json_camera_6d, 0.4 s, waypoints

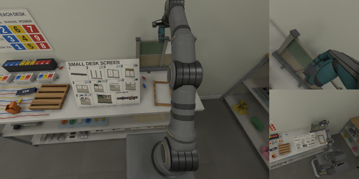R 157 -296 671, 9 64 77, -6 -77 64, 27, tips 13 19 104, 18 59 105, 3 59 105. Base. Camera 694, 0 -59 -81
{"arm": {"position": [0.157, -0.296, 0.671], "rotation": [-0.994, 0.102, 0.032, -0.058, -0.765, 0.641], "gripper": 0.027, "thumb": [0.013, 0.019, 0.104], "index": [0.018, 0.059, 0.105], "middle": [0.003, 0.059, 0.105]}, "base": [0.000, 0.000, 0.000]}

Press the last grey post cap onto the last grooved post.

{"arm": {"position": [0.157, -0.296, 0.671], "rotation": [-0.994, 0.102, 0.032, -0.058, -0.765, 0.641], "gripper": 0.012, "thumb": [0.013, 0.027, 0.103], "index": [0.018, 0.055, 0.104], "middle": [0.003, 0.056, 0.104]}, "base": [0.042, -0.110, 0.002]}
